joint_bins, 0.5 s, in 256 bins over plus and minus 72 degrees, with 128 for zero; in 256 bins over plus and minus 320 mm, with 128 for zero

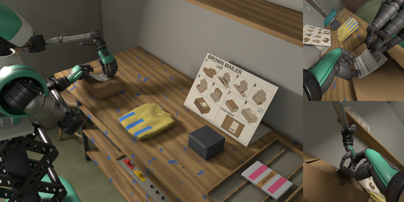R joints 44 -2 -88 87 -64 -84 91, 464 181 122, 90 8 -44, 44 3 90, 21, tips 15 29 125, 23 65 126, 6 65 126, -10 40 66, -21 39 59. L joints 68 41 -56 72 98 -78 -64, 562 177 88, 0 0 -100, -7 100 0, 28, tips 15 -27 124, 21 -70 125, 4 -69 126, -12 -70 121, -28 -72 109. Torso joints 246. Base. Camera -102 -1348 1060, 44 69 -58, 85 -53 0

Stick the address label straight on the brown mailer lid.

126 128 127 126 126 127 130 55 128 128 128 128 128 128 128 128 128 128 128 128 128 128 128 126 135 130 143 129 127 136 106 128 128 128 128 128 128 128 128 128 128 128 128 128 128 128 128 128 128 128
